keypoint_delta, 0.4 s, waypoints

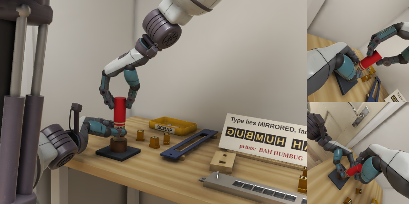R -88 205 972, 3 98 21, -97 -2 23, 25, tips 19 35 153, 34 81 154, 8 80 153. L -96 289 969, 83 17 54, 55 -1 -84, 26, tips 21 -35 153, 30 -81 154, 6 -82 154. Base. Camera 366, 1 20 98, 100 -5 0

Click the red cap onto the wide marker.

R500499500487499504515500497t507538485i497481494m500484494 L500500501491500513507500488t504461484i499527489m500513495 B500500500
